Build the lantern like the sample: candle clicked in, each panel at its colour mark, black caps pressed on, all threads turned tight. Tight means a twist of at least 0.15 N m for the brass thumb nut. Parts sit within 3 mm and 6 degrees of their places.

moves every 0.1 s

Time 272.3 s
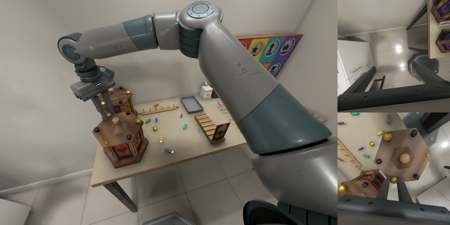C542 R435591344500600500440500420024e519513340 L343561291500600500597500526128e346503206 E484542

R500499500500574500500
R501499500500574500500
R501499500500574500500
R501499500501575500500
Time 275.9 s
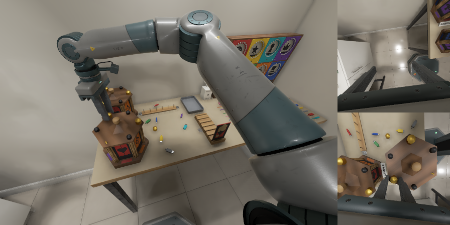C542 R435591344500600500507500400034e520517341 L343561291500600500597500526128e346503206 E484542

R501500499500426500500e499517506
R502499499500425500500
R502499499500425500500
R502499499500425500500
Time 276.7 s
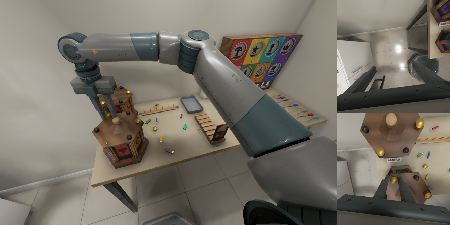C542 R435591344500600500599500514034e520527345 L343561291500600500597500526128e346503206 E484542

R501499499500426500500
R502500499500426500500
R501499499500425500500
R501499499500429500500e497509501
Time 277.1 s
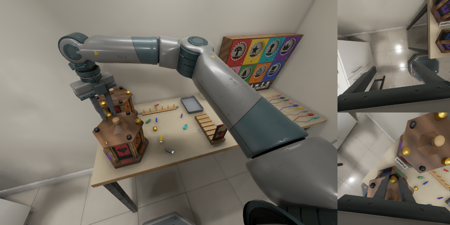C542 R435591344500600500558500582034e520531346 L343561291500600500597500526128e346503206 E484542

R501499499500448500500
hold
hold
R502499499500496500466
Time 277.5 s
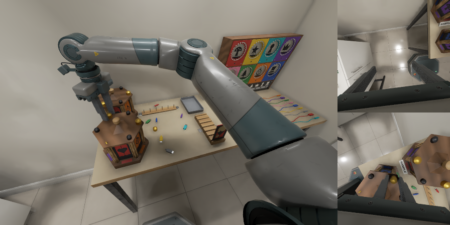C542 R435591344500600500526500596034e520532346 L343561291500600500597500526128e346503206 E484542

hold
hold
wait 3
R501499500500522500500
R501499500500545500500
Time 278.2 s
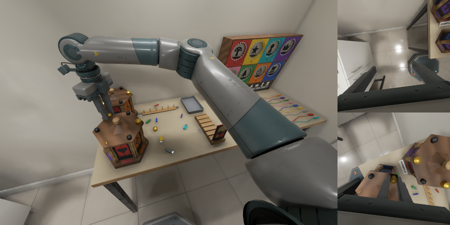C542 R435591344500600500530500595024e520532346 L343561291500600500597500526128e346503206 E484542

R501499500501563500500
R501499500500571500500
R501499499500573500500
R501499499500574500500e498487496
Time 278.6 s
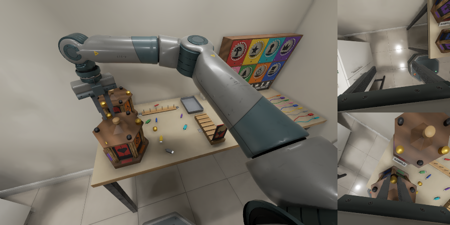C542 R435592344500600500586500552024e520530346 L343561291500600500597500526128e346503206 E484542

R501499499500574500500
R501499499500574500500
R501499499500574500500
R501499499500575500500
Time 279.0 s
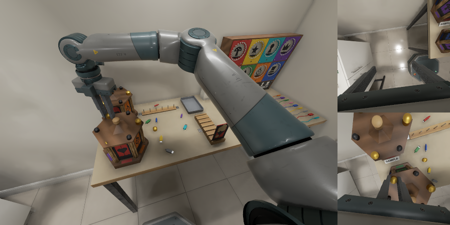C542 R435591344500600500596500473024e520525344 L343561291500600500597500526128e346503206 E484542

R501499499500575500500
R501499499500575500500e495484493
R501499499500574500500
R501499499500574500500
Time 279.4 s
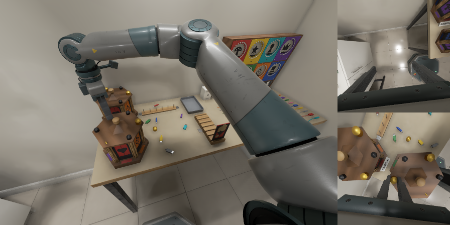C542 R435591344500600500546500411024e520520343 L343561291500600500597500526128e346503206 E484542

R501499500500574500500
R501499500500575500500
R501499500500575500500
R501499500500575500500e494482490
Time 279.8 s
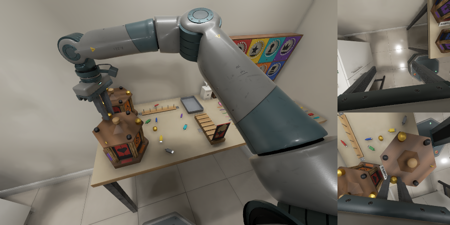C542 R435591344500600500467500406024e520515341 L343561291500600500597500526128e346503206 E484542

R501499500500574500500
R501499500500574500500
R501499500500574500500
R501499500500575500500
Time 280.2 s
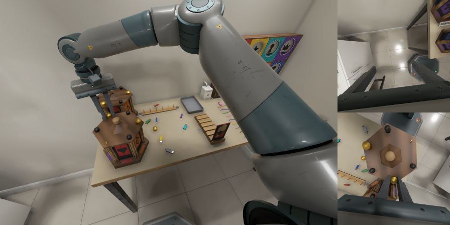C542 R435591344500600500409500459024e519509337 L343561291500600500597500526128e346503206 E484542

R501499500500575500500e491479484
R501499500500575500500
R501499500501574500500
R501499500501574500500
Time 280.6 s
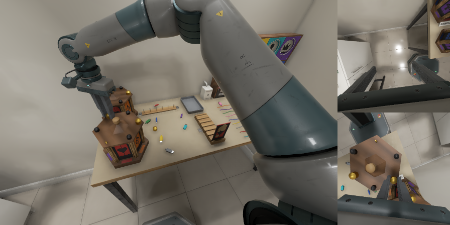C542 R435591344500600499408500539024e517501332 L343561291500600500597500526128e346503206 E484542

R501499500501574500500
R501498500501571500500
R501498500500552500500
R502498500500530500500
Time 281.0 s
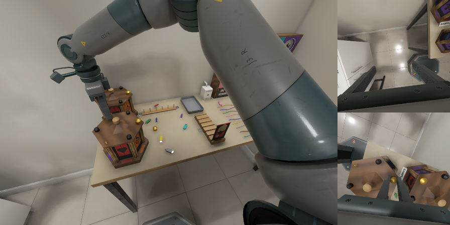C542 R435591344500600500460500592024e514495326 L343561291500600500597500526128e346503206 E484542

hold
hold
hold
hold
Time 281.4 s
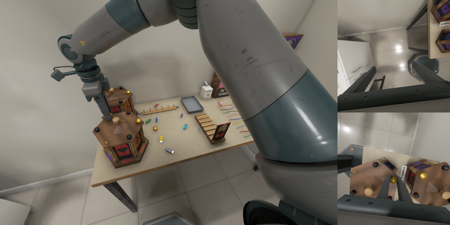C542 R435591344500600500470500596024e514494325 L343561291500600500597500526128e346503206 E484542

R501498500500500500510
hold
hold
hold
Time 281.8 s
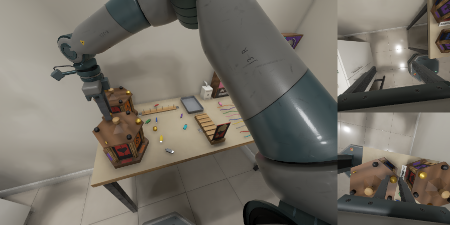C542 R435591344500600500471500596034e513494325 L343561291500600500597500526128e346503206 E484542

R501500499500496500500
R501500499500477500500
R502499499500455500500
R502499499500439500500
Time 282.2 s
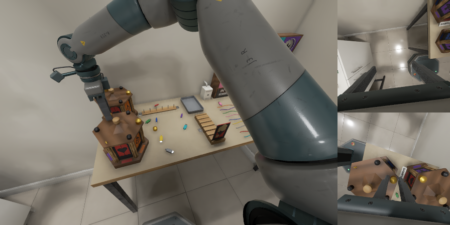C542 R435591344500600500452500588034e514496327 L343561291500600500597500526128e346503206 E484542

R502499500500431500500
R502499499500428500500
R501499499500426500500
R501499499500426500500
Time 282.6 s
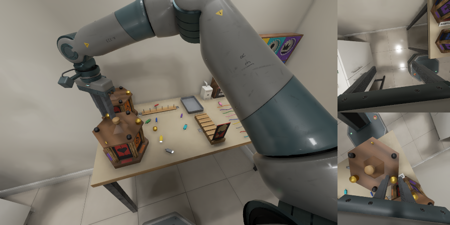C542 R435591344500600500404501529034e517503333 L343561291500600500597500526128e346503206 E484542

R501499500500426501500e503522514
R501499500500426501500
R502499500500426501500
R501499499500425500500
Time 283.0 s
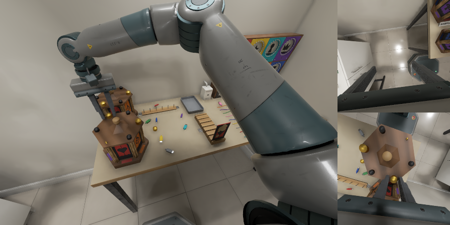C542 R435591344500600500413500450034e519509338 L343561291500600500597500526128e346503206 E484542

R501499499500425500500
R501500499500426500500
R501499499500426500500
R502500499500426500500e500518507
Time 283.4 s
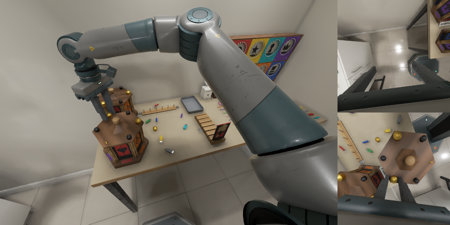C542 R435591344500600500477500403034e520516341 L343561291500600500597500526128e346503206 E484542

R502499499500426500500
R502499500500426500500
R501499499500426500500
R501499499500425500500
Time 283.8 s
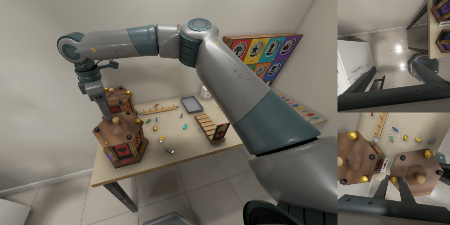C542 R435591344500600500555500417034e520521343 L343561291500600500597500526128e346503206 E484542

R501499499500425500500
R501499499500426500500e498515504
R501499500500426500500
R501499499500426500500
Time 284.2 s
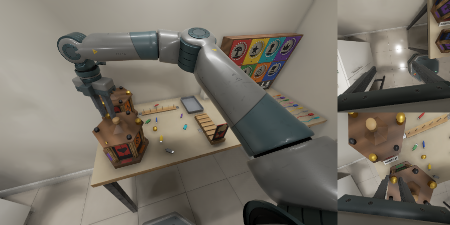C542 R435591344500600500599500483034e520526345 L343561291500600500597500526128e346503206 E484542

R501499499500426500500
R501499499500425500500
R502500499500425500500e497511502
R502499499500425500500
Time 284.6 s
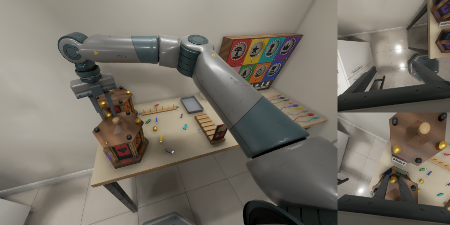C542 R435591344500600500579500561034e520530346 L343561291500600500597500526128e346503206 E484542

R502499499500430500500
R501499499500449500500
R501499500500470500500
hold
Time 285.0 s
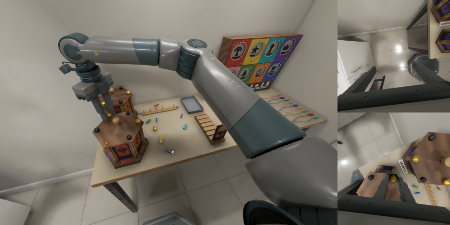C542 R435591344500600500529500596034e520533346 L343561291500600500597500526128e346503206 E484542

R501499499500496500466
hold
hold
R502499499501500500500
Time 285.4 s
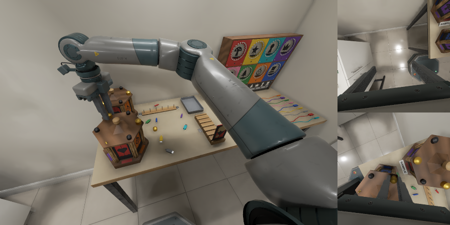C542 R435591344500600500526500597024e520533346 L343561291500600500597500526128e346503206 E484542

hold
R502500499
R502501499
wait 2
R501501499500523500500
R501501499500545500500
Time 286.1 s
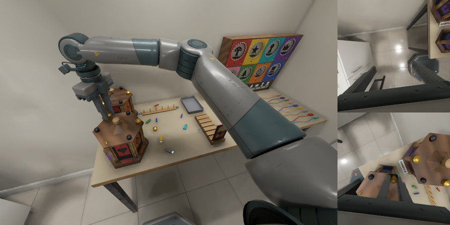C542 R435591344500600500536500593023e520533346 L343561291500600500597500526128e346503206 E484542

R502501499500563500500
R502501499500571500500e498490497
R502501499500574500500
R501501499500575500500
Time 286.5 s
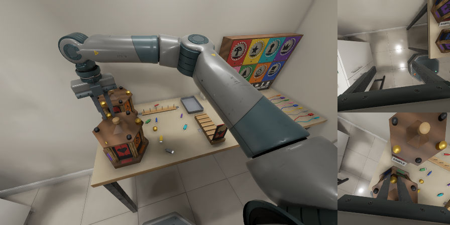C542 R435591344500600500590500543023e520529346 L343561291500600500597500526128e346503206 E484542

R501501499500575500500
R501501499500575500500
R501501499500575500500
R501501499500575500500e497487495
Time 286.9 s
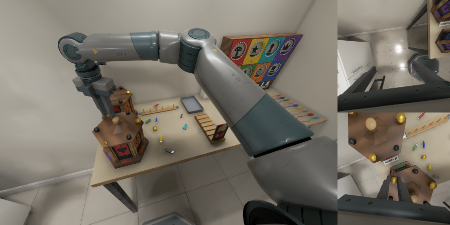C542 R435591344500600500593500464023e520526345 L343561291500600500597500526128e346503206 E484542

R501501499500575500500
R501501499500575500500
R501501499500575500500
R501501499500575500500e496484493
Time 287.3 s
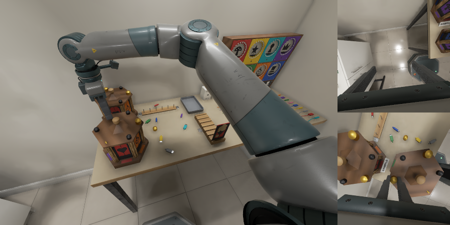C542 R435591344500600500538500407023e520521343 L343561291500600500597500526128e346503206 E484542

R501501499500575500500
R501501499500575500500
R501501499500575500500
R501501500500575500500
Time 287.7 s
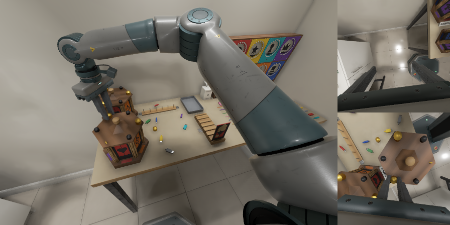C542 R435591344500600500458500409023e520516341 L343561291500600500597500526128e346503206 E484542

R501501500500575500500
R501501500500575500500e494482489
R501501500500576500500
R501501500500576500500
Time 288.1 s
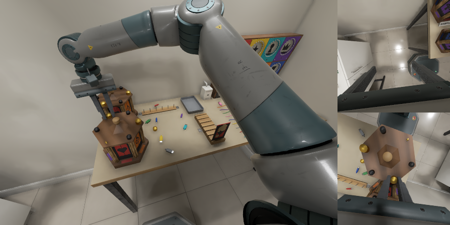C542 R435591344500600500405500468024e519510338 L343561291500600500597500526128e346503206 E484542

R501501500501576500500
R501501500501576500500
R501500499501576500500
R501500499500576500500
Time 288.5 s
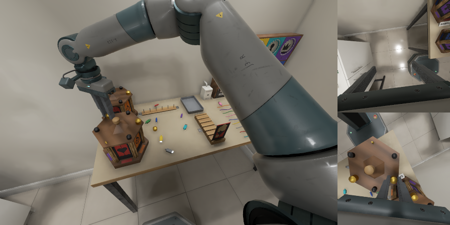C542 R435592344500600500412500547024e517503333 L343561291500600500597500526128e346503206 E484542

R501500500500576500500e487478480
R501499500500572500500
R501499500500553500500
R501499500500531500500
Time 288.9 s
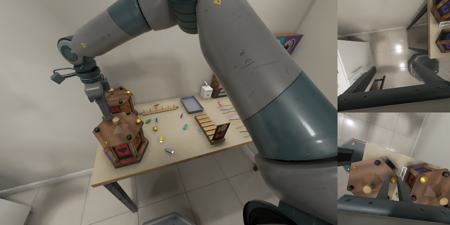C542 R435592344500600500463500593024e514496328 L343561291500600500597500526128e346503206 E484542

hold
hold
hold
hold
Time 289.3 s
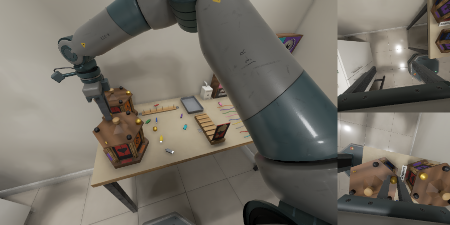C542 R435592344500600500469500595023e513496327 L343561291500600500597500526128e346503206 E484542

R502499500500502500510
hold
hold
hold
R501496499
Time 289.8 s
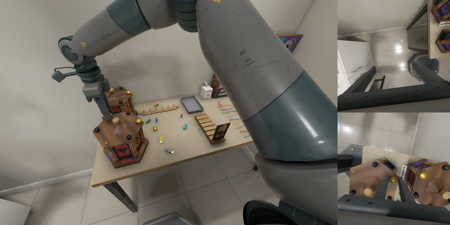C542 R435592344500600500471500596033e514495327 L343561291500600500597500526128e346503206 E484542

R501485499
R502471499
R506456501501498500500
R513448503500496500500
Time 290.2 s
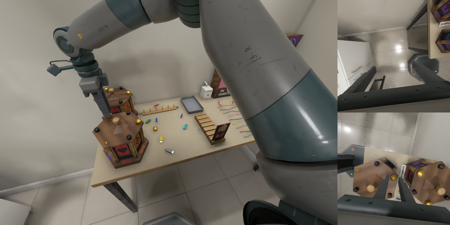C542 R435585344500600500470500596033e515493325 L343561291500600500597500526128e346503206 E484542

R530460507500490500500
R547478513500485500500
R559498517500482500500
R563509519500480500508
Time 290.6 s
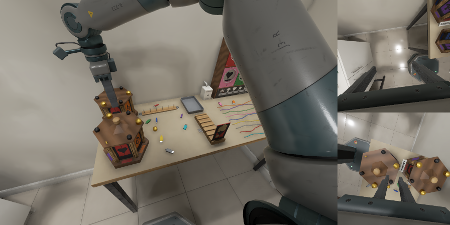C542 R447576348500600500458500591033e528488327 L343561291500600500597500526128e346503206 E484542

R561520518500480500500
R557529515500481500500
R548541512500484500500
R541551510500487500500
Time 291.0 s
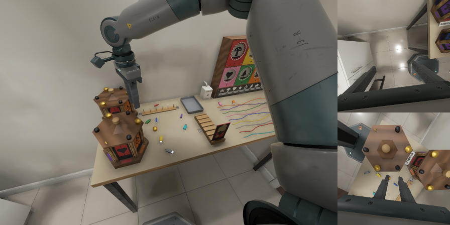C542 R465584353500600500440499580039e544491333 L343561291500600500597500526128e346503206 E484542

R534557509500490500500
R530560508500491500500
R528558507500491500500
R526554506500492500500
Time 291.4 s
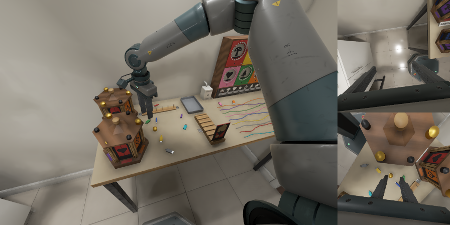C542 R475603356500600500431500573041e551500339 L343561291500600500597500526128e346503206 E484542

R521545505500494500500
R516534504500495500500
R510521502
hold
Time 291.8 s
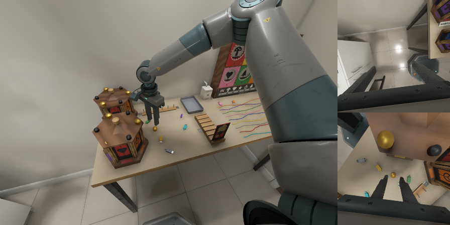C542 R480616357500600500427500568041e554506343 L343561291500600500597500526128e346503206 E484542

hold
hold
hold
R502506500e499510504
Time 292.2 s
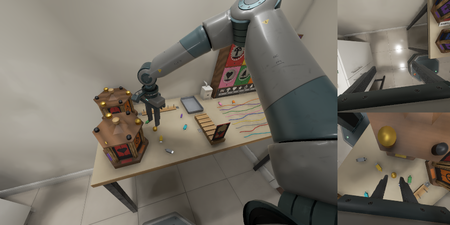C542 R481617357500600500427500568041e554507343 L343561291500600500597500526128e346503206 E484542

R502513501e501518508
R502519501e500523510
R502523501
R501524500
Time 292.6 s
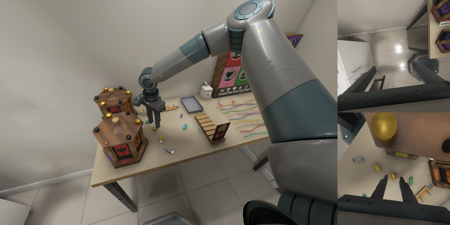C542 R481623358500600500427500568041e554512346 L343561291500600500597500526128e346503206 E484542

R501524500
R501520500
R501516499
R501511499
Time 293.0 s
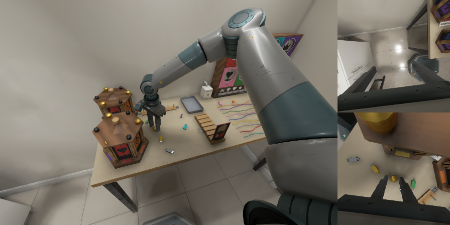C542 R481629358500600500427500568041e553516347 L343561291500600500597500526128e346503206 E484542

R501507499
hold
hold
hold
